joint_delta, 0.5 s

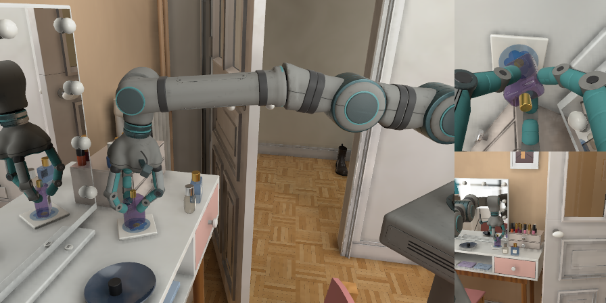R joints -57 74 -2 23 -1 76 7, 526 657 73, 10 12 -99, 63 76 16, 27, tips 0 -24 178, 18 11 176, -22 13 178. Camera -207 897 503, 76 -54 -37, -57 -82 2

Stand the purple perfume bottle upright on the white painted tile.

R500504495495500506500515t500490500i510505501m492505501
